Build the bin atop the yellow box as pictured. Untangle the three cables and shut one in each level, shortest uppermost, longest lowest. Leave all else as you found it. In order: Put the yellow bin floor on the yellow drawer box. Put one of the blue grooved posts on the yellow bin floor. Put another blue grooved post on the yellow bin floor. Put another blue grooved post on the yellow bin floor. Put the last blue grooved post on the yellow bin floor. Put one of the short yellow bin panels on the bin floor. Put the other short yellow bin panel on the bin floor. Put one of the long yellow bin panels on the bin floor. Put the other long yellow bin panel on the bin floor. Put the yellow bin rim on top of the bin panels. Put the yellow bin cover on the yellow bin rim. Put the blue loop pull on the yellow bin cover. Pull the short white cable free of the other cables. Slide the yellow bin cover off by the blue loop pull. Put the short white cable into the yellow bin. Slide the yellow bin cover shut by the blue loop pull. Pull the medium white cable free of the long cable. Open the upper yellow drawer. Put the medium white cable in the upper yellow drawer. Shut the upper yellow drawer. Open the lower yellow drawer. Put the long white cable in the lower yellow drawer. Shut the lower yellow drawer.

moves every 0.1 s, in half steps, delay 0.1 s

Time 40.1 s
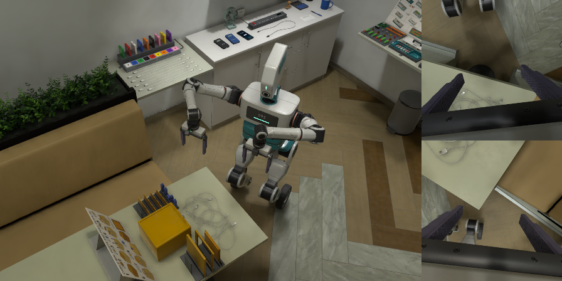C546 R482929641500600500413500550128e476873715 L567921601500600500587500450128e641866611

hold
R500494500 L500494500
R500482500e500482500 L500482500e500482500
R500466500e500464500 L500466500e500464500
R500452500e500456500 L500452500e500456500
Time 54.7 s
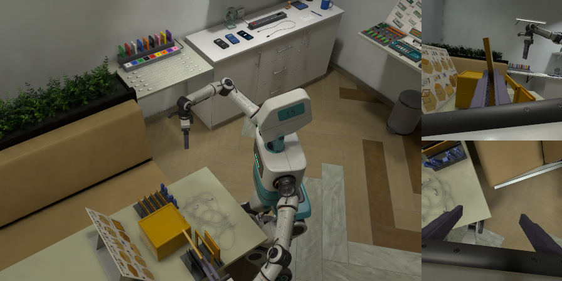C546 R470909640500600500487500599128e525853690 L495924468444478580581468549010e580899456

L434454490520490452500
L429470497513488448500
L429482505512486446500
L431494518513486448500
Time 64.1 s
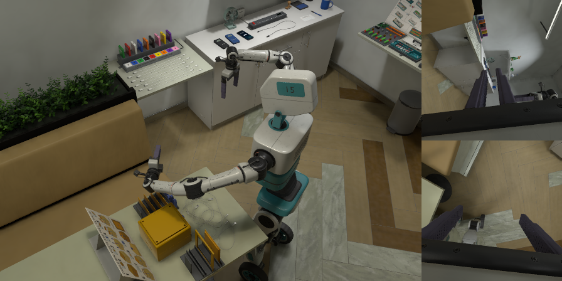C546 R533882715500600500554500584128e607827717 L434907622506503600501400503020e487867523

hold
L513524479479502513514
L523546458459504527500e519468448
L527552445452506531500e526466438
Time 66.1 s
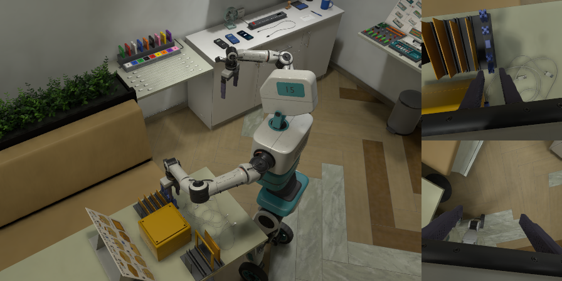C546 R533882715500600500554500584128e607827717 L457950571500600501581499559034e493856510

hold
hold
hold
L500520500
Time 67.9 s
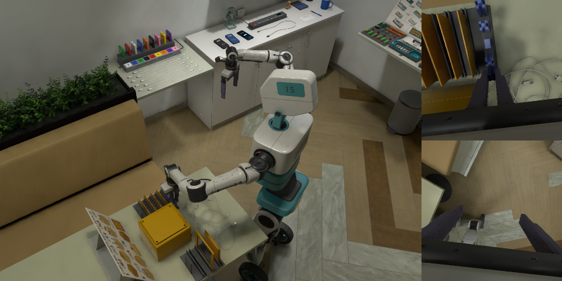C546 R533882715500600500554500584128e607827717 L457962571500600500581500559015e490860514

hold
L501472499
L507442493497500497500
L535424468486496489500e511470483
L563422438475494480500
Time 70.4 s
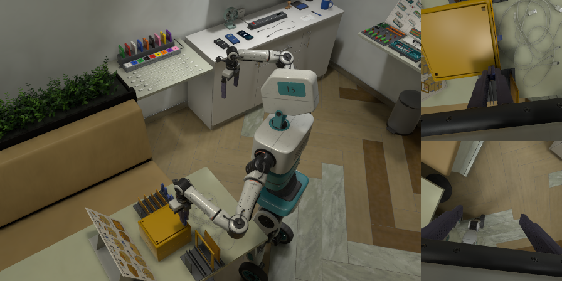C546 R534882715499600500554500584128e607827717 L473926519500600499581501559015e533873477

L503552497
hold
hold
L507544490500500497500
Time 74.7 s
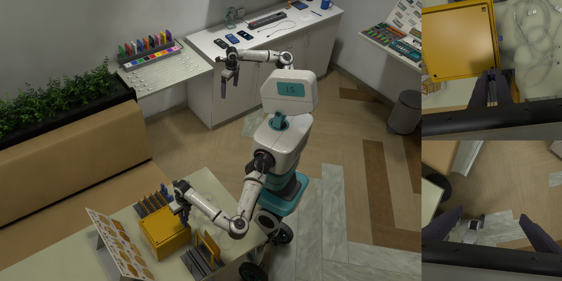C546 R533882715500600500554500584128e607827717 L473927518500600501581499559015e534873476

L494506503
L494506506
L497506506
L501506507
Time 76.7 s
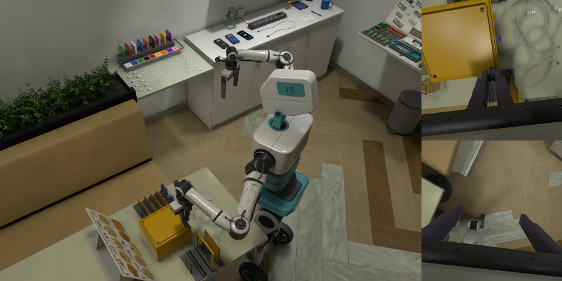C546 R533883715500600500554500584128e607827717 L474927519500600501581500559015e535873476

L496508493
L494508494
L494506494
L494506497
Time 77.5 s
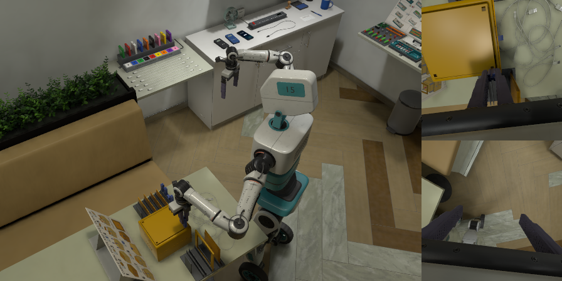C546 R533882715500600500554500584128e607827717 L473927518501600500581499559015e534872476

L496506504
L494506506
hold
L497506506
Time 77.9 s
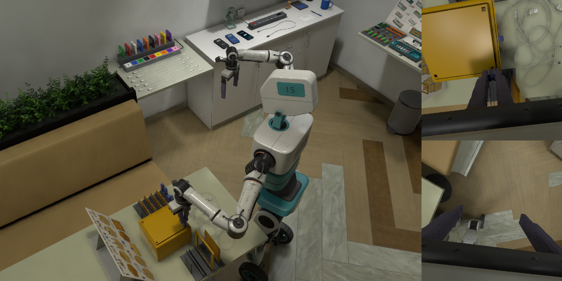C546 R533882715500600500554500584128e607827717 L473928519501600499581500559015e533872476

hold
L499504504
L500506506
L501506504
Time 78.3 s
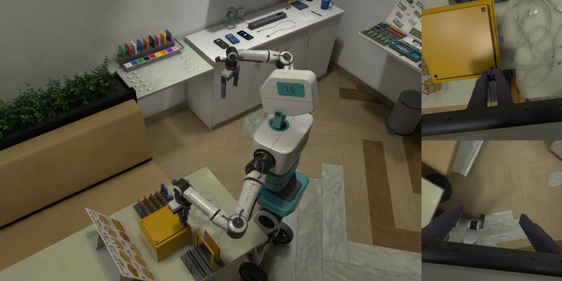C546 R533882715500600500554500584128e607827717 L473928519500600499581500559015e533872477

L503504506
L504504507
L504506504
hold
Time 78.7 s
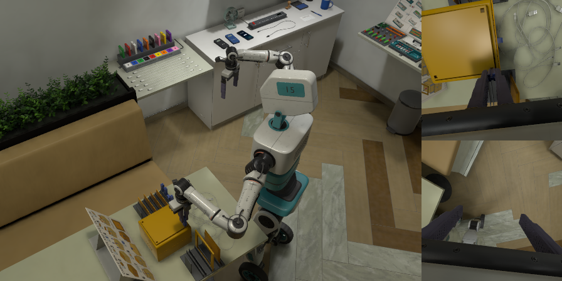C546 R533882715500600500554500584128e607827717 L473928520500600499581501559015e533872476

L504506501
L506506503
L506506500
L506506497
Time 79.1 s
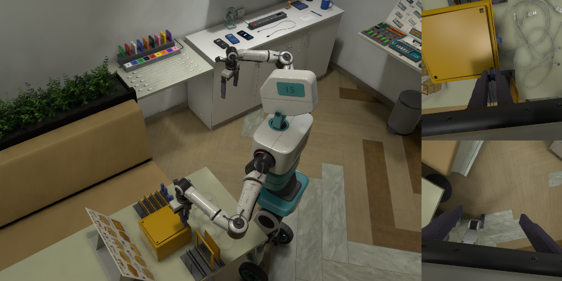C546 R533882715500600500554500584128e607827717 L474928520499600500581501559015e534872476

hold
L506506494
L507506493
hold
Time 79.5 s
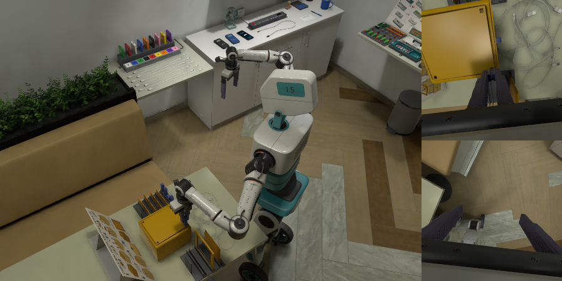C546 R533882715500600500554500584128e607827717 L474928520499600500581500559015e535872476

L503508494
L503508494
L501508493
L501508490
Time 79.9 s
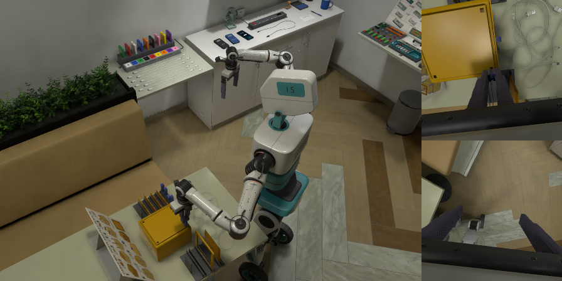C546 R533883715500600500554500584128e607827717 L474927519499600501581500559015e535873476

L500506492
L499506493
L496506493
hold
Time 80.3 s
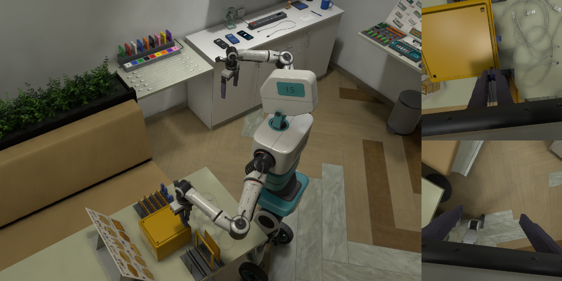C546 R533883715500600500554500584128e607827717 L474927519500600501581499559015e535873476

L494506494
L493506496
L493506499
L494506503
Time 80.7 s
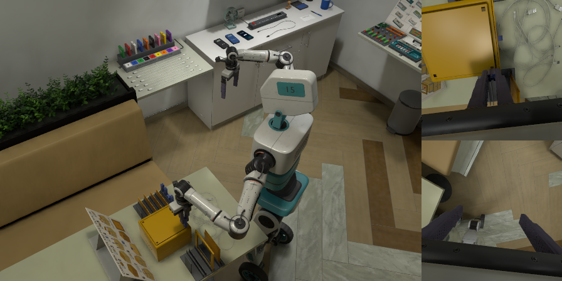C546 R533882715500600500554500584128e607827717 L474927518501600500581499559015e535872476

L494506503
L496506504
L497506506
L501506507
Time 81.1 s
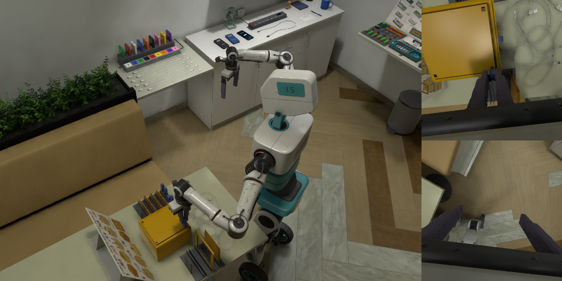C546 R533882715500600500554500584128e607827717 L473927519500600499581500559015e534872476

hold
L504506501
L503506500501504499500
L503506500
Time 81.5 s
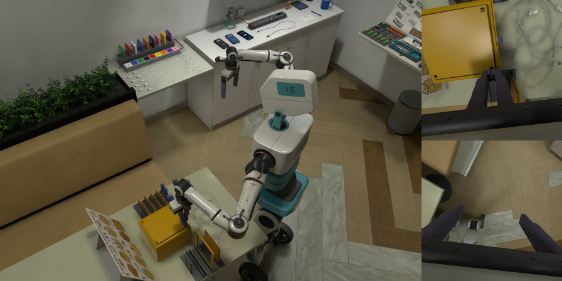C546 R533882715500600500554500584128e607827717 L473928519499600499581501558015e534872476

L504506499501496499500
L504506499501492499500
L507506499
L504506499501502499500
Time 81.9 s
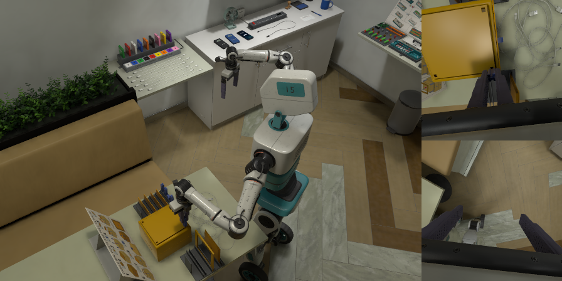C546 R533882715500600500554500584128e607827717 L474927519499600500580501560015e534872476

L503506497501506499500
L503506497500506497500
L500506497500500497500
L500506497499494499500
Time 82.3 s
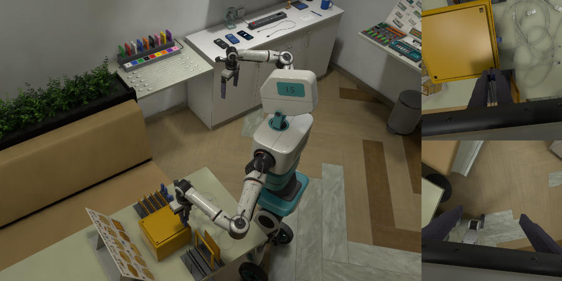C546 R533882715500600500554500584128e607827717 L474927519500600501582500558015e535872476

L500506497499492499500
L499506496499498499500
L499506496500506500500
L499506496500508500500
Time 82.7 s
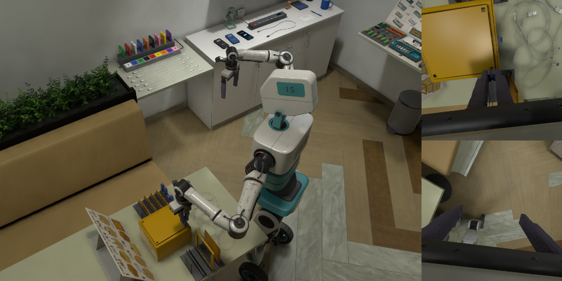C546 R533882715500600500554500584128e607827717 L474927519500600501580499559015e534871476

L497506497500502500500
L497506497497494500500
L499506499497492500500
L499506499499498501500
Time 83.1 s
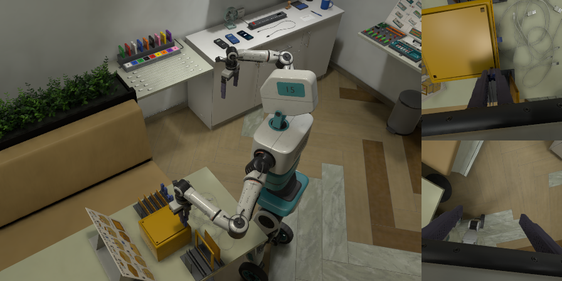C546 R533882715500600500554500584128e607827717 L474928519500600500580499560015e534871476

L499506499500504500500
L499506499500506500500
L501506499
L501506499501498501500
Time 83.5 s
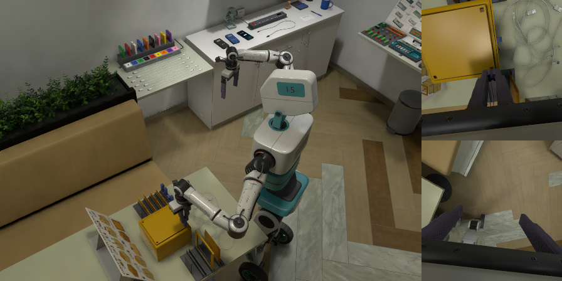C546 R533882715500600500554500584128e607827717 L474928519501600500582499558015e534871476

L501506499500492500500
L501506499500496500500
L501506496500504500500
L501506496501506499500
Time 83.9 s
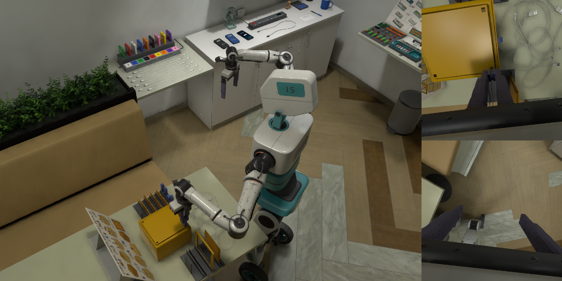C546 R533882715500600500554500584128e607827717 L474928519499600500580500560015e534871476

hold
L500508494499498499500
L499508496499494499500
L499506496
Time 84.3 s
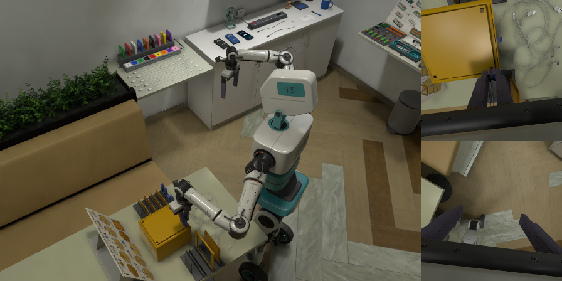C546 R533882715500600500554500584128e607827717 L474927519500600501581499559015e535871476

L499506496497500500500
L497506497497506500500
hold
L497506500500500500500
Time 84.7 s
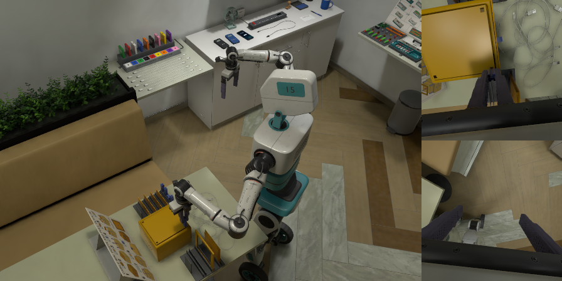C546 R533882715500600500554500584128e607827717 L474928519501600500582499558015e534871476

L497508500500494500500
L499506501501494501500
L499506504501500501500
L500506503501506501500
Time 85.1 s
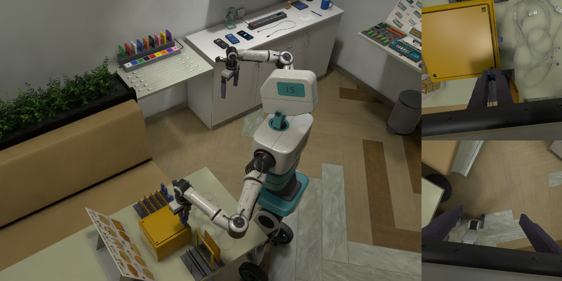C546 R533882715500600500554500584128e607827717 L474928519500600500580500560015e534871476

L501506504500506500500
L503506503
L504506501501496499500
L504506499503492500500
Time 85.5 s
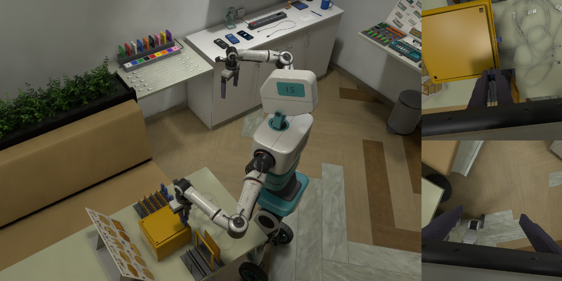C546 R533882715500600500554500584128e607827717 L474928519500600499581501558015e534870476

L503506497
L504506496501504499500
L503506494500508497500
L503506494
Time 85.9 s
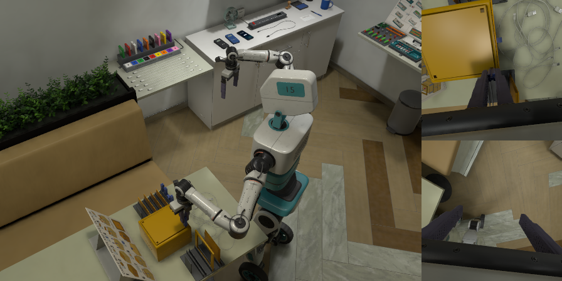C546 R533883715500600500554500584128e607827717 L474928519499600501581500558015e535871476

L501506493499496499500
L499506493499492499500
hold
L497506494499502499500
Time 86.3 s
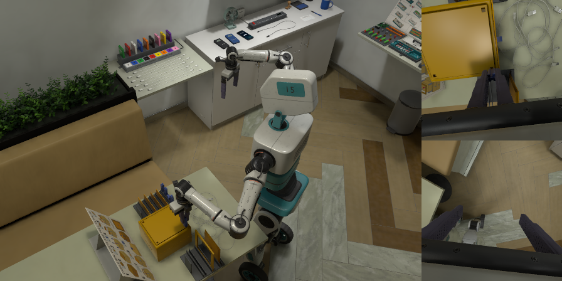C546 R533882715500600500554500584128e607827717 L474927519500600501580499560015e535871476

L496506496499506501500
L494506497499506501500
L494506500499500501500
L493506501500492500500
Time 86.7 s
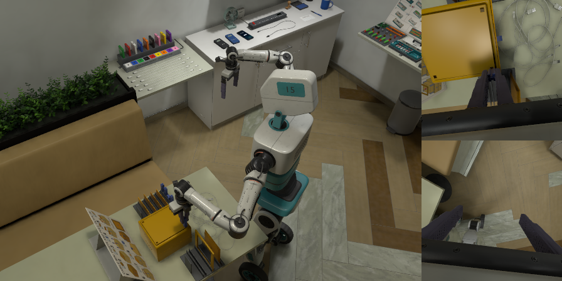C546 R533882715500600500554500584128e607827717 L474928518501600500582499557015e534870476

hold
L496506504501500501500
L496506504500506503500
L497504506501508501500
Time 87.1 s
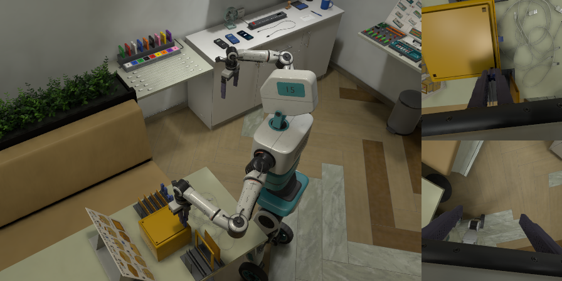C546 R533882715500600500554500584128e607827717 L473928519501600500580500559015e533870476

L499506504501502501500
L500506503501494501500
L500504503501492501500
L501504504503498500500
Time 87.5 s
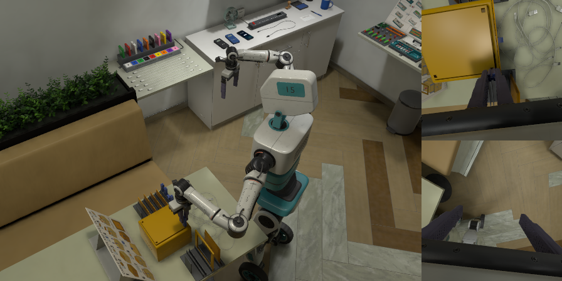C546 R533882715500600500554500584128e607827717 L473928519500600499580500560015e533870476

L503506503501506499500
L504506501501508499500
L506506503501502499500
L506506500501496499500
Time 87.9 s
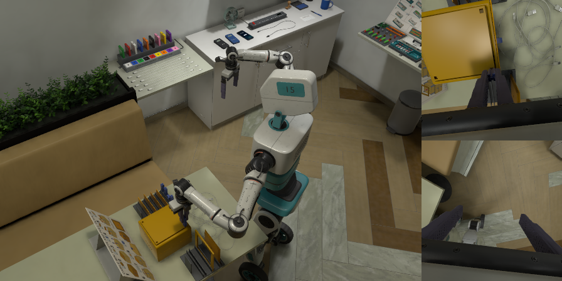C546 R533882715500600500554500584128e607827717 L473928520500600500582500557015e534870476

L506506497501492499500
hold
L506506497499502499500
L506506494499508499500
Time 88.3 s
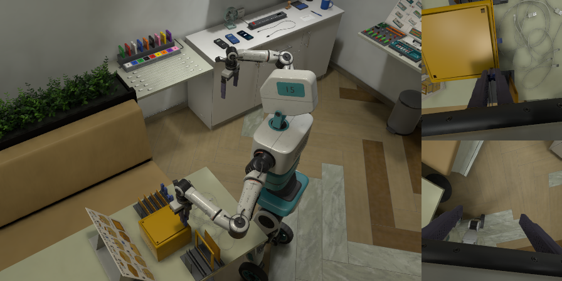C546 R533882715500600500554500584128e607827717 L474928520499600500580501560015e535870476

hold
hold
hold
L501516496499498499500
L501524496499496499500
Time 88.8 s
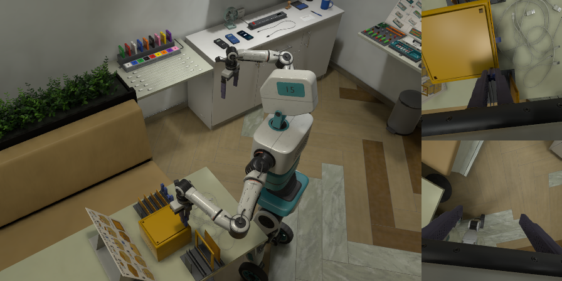C546 R533882715500600500554500584128e607827717 L474928519499600501582500558015e535870475

L501534496
L500542494
L500544494
hold
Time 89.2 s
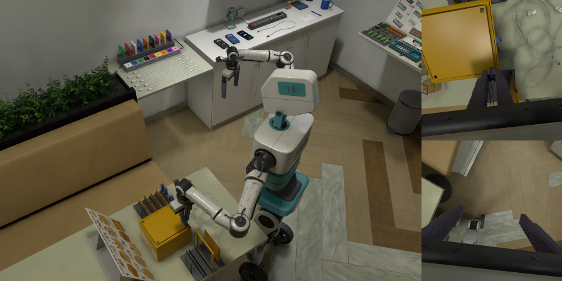C546 R534883715499600500554501584128e607827717 L474928520499600500581501559015e535869476

hold
L503542492
hold
L503544492
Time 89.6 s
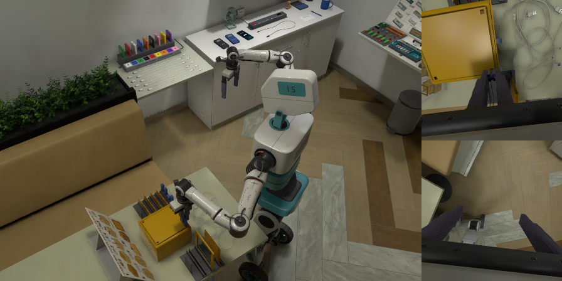C546 R534883715499600500554501584128e607827717 L474928520499600500581501559015e534869476

L503546492
L504546490
hold
hold
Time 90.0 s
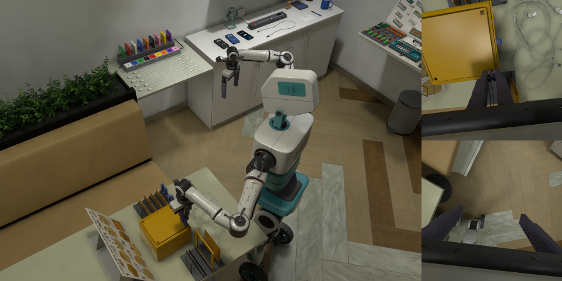C546 R534883715499600500554501584128e607827717 L473928520498600501581501559015e534869476

L506546489
L506548489
hold
hold
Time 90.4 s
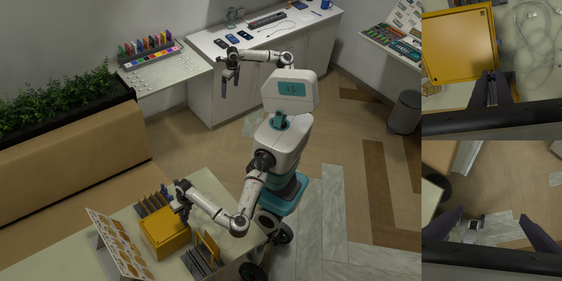C546 R534883716499600500554501584128e607827717 L473929521498600501581501559015e534869476

hold
L504526490
L501508493
L501494493
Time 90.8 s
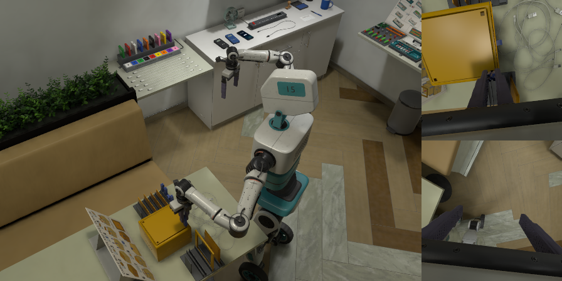C546 R533883715500600500555500584128e607827717 L473929521499600501581501559015e534869476

L500480497500500500500
L500474500511498509500e525518494
L501482499523498514500
L501492496525498517500
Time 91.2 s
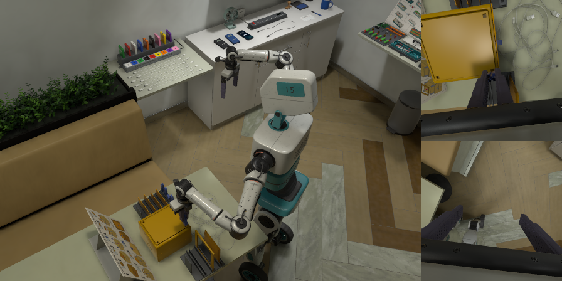C546 R533882715500600500554500584128e607827717 L473925520496600506580500560015e536871475

L500498494521496516500
L500508497514498509500
L501514499506500503500
L500512500
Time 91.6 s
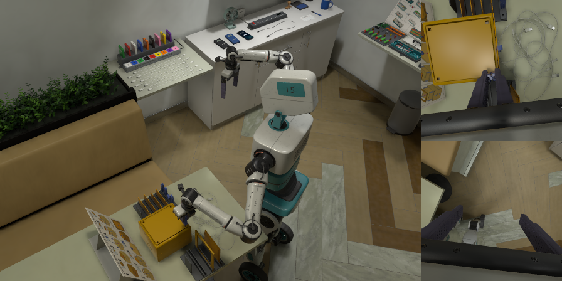C546 R533882715500600500554500584128e607827717 L474925519487597519580499560015e548877473

hold
hold
hold
L501504499503502503500
L501506499504506507500
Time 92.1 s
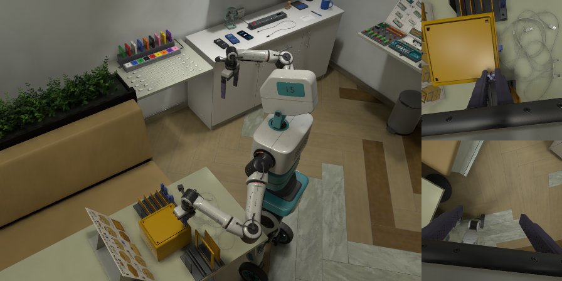C546 R533882715500600500554500584128e607827717 L474926519487597519580499561015e548877473

L503510500504504507500
L500512500503502503500
L500512500
L500510500
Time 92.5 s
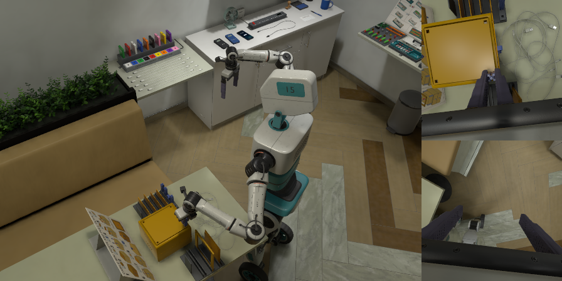C546 R533882715500600500554500584128e607827717 L474928519484596522581500558015e552878473

L500508500
hold
hold
hold
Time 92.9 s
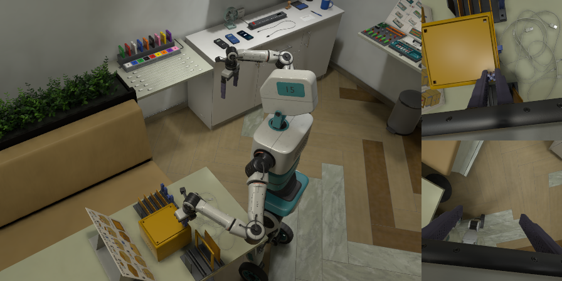C546 R533882715500600500554500584128e607827717 L474930519484596522581500558015e552878473

L500508500e501508501
L500518500
L500524500
L499532501
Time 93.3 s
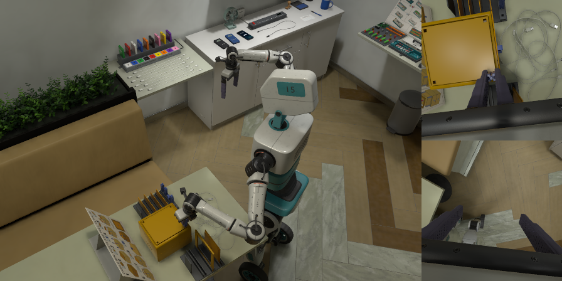C546 R533882715500600500554500584128e607827717 L474930519483596522581501558015e552879473

L499534501
hold
hold
L500516500
L501502499501500499519
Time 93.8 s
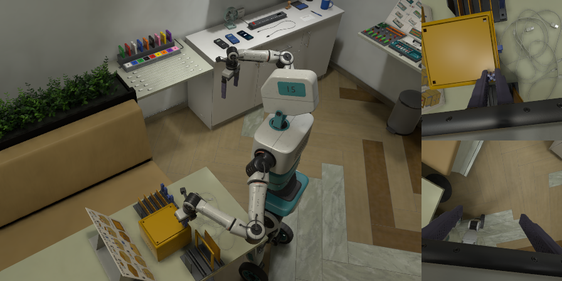C546 R534883715499600500554500584128e607827717 L474930519483596522581501558015e552878473

L501500499
L500498500
hold
hold
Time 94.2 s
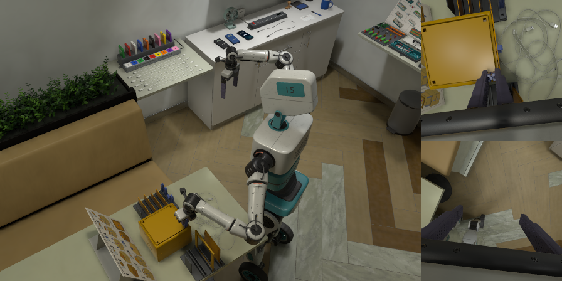C546 R533882715500600500555500584128e607827717 L474930519484596522581500558021e552878473

hold
L500496500
L503468500e496504501
L506440506e487502501
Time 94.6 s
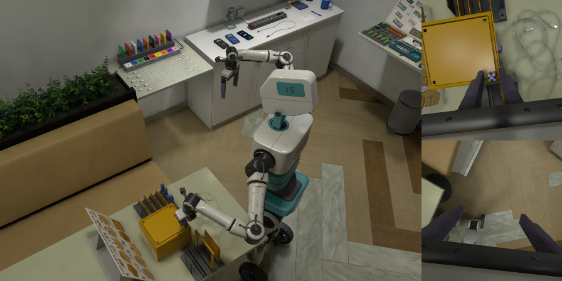C546 R533882715500600500554500584128e607827717 L474930519484596522581500558034e552878473

L501432538504504501500e473494501
L497442576507508501500e449482505
L491454599507508501500e439478507
L488468605506504503500e436474510
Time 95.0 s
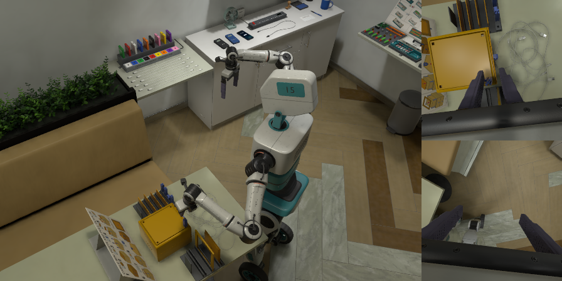C546 R533882715500600500554500584128e607827717 L474917527484595525583499556034e546877474

L483496605500496506500e431470515
L477524599494490506500
L470550586492488503500
L464570572489486503500
